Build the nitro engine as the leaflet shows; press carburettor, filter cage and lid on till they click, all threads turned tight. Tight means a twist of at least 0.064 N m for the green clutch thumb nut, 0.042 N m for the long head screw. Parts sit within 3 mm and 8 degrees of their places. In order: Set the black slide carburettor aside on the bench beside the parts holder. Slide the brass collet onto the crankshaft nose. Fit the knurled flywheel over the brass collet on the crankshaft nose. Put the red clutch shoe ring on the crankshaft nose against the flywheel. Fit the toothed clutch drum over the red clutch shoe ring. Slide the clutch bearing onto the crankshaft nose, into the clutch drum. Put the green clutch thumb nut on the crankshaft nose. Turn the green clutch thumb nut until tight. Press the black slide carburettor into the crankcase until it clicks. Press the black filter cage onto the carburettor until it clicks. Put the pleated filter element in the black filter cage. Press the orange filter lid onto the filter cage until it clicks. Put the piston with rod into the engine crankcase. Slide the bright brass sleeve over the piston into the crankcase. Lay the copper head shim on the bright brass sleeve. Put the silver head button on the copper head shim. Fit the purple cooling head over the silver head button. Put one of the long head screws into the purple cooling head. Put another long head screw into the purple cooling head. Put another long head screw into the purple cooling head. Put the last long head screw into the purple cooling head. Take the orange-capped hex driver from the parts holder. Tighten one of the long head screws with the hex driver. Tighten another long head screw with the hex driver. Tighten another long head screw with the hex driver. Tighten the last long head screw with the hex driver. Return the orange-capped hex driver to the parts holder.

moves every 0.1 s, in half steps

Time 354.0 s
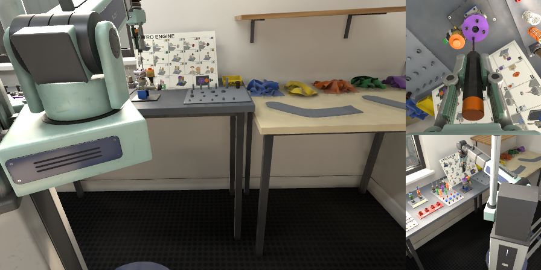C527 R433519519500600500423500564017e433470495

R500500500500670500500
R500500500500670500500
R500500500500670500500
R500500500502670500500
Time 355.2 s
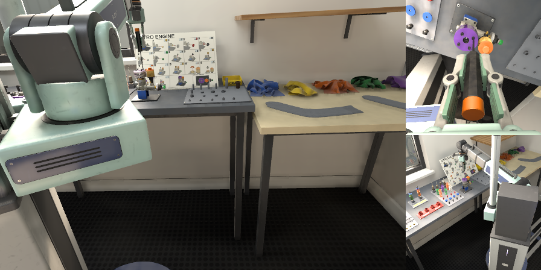C527 R433518519500600500590500543017e433469495

R500496498502392500500
R500500500500406500500
R500500500500428500500
R500500500498438500500
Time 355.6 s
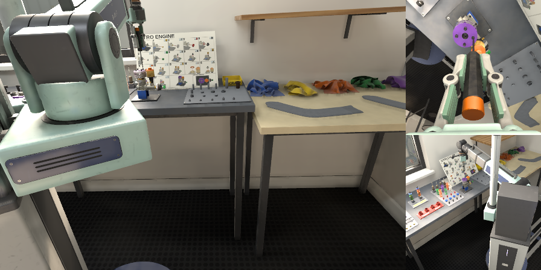C527 R433518519500600500559500581017e433469495

R500500500498444500500
R500500500500438500500
R500500500500412500500
R500500500500380500500
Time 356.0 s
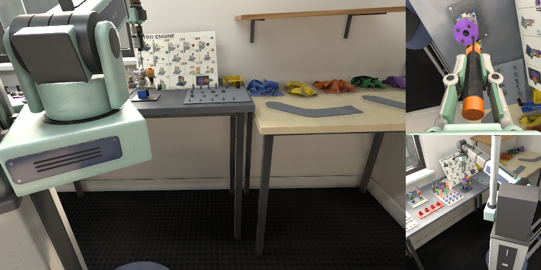C527 R433518519500600500525500597017e433469495

R500500500500354500500
R500500500500340500500
R500500500500334500500
R500500500500332500500
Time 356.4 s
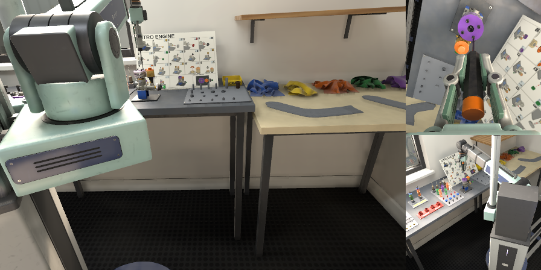C527 R433518519500600500445500584017e433469495

R500500500500332500500
R500500500500332500500
R500500500500332500500
R500498500500332500500
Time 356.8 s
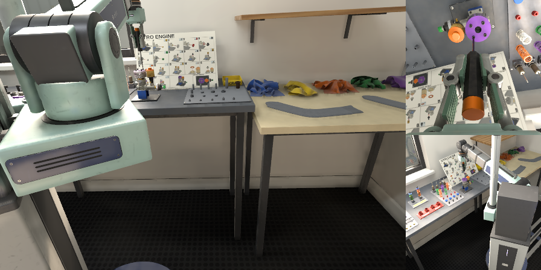C527 R433518519500600500401500510017e433469495

R500498500500330500500
R498498500500330500500
R498500500500330500500
R498500500500332500500
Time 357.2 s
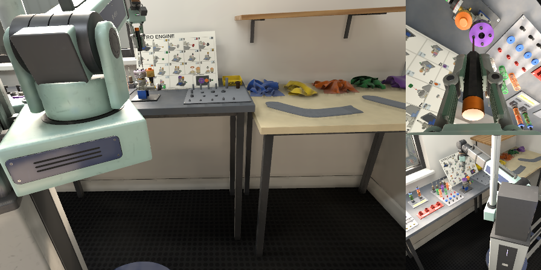C527 R432518519500600500430500429017e433469495

R500500500500332500500
R500500500500332500500
R500500500500332500500
R500500500500332500500
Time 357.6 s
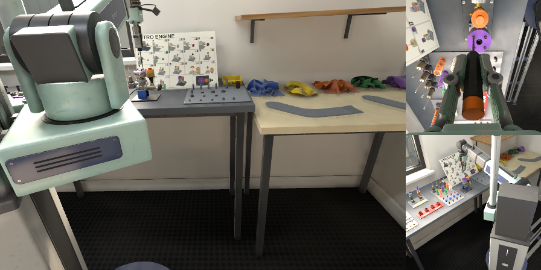C527 R432518519500600500510500401017e433469495

R500500500500332500500
R500500500500330500500
R500500498500330500500
R500500498500338500500
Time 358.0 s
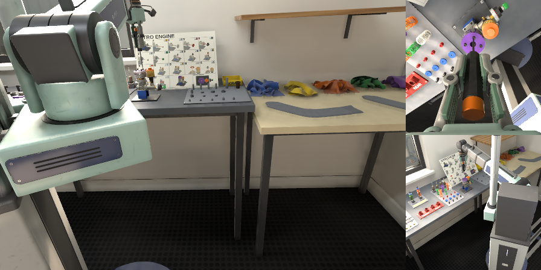C527 R432518519500600500584500446017e433469495

R500500498500380500500
hold
hold
hold
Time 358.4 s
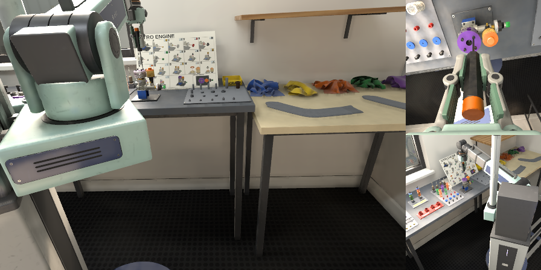C527 R432518519500600500599500483017e433469495

hold
R500500500500498500500
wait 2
R500504502500506500500
R500510502500520500500
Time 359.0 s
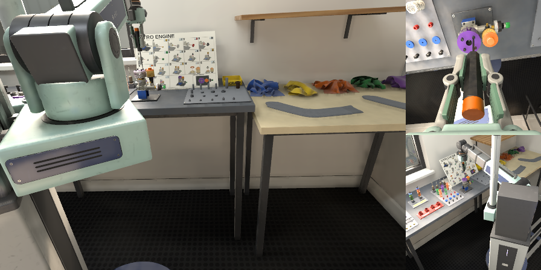C527 R432518519500600500599500484017e433469495

R500510502500560500500
R500506500500606500500
R500504500500642500500
R500504500500660500500
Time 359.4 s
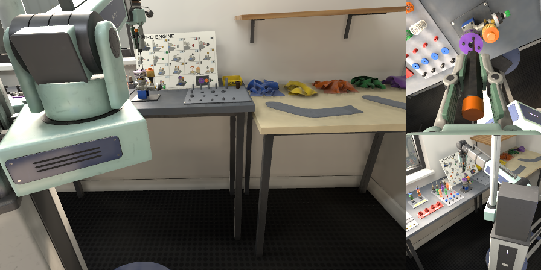C527 R432519519500600500583500445017e433469495

R500504500500668500500
R500504500500670500500
R500504500500670500500
R500504500500670500500
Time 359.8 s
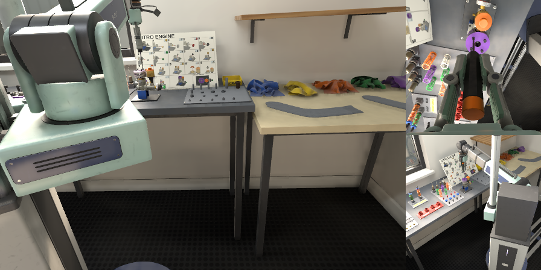C527 R433519519500600500510500401017e433469495

R500504500500672500500
R500504500500672500500
R500504500500672500500
R500504500500672500500
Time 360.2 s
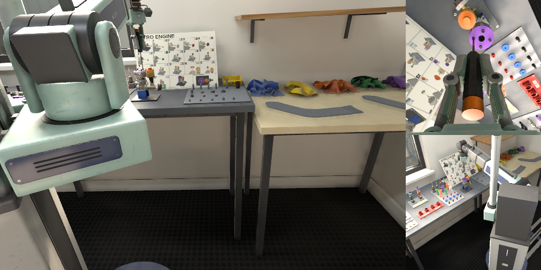C527 R433519519500600500429500430017e433470495

R500504500500672500500
R498504500500672500500
R500504500500670500500
R500504502500670500500
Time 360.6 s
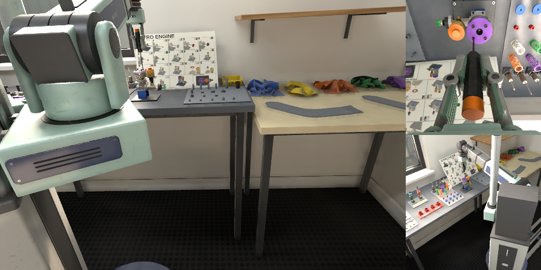C527 R433519519500600500401500512017e433470495

R500504502500670500500
R500504502500666500500
R500504500500638500500
R500504500502606498500
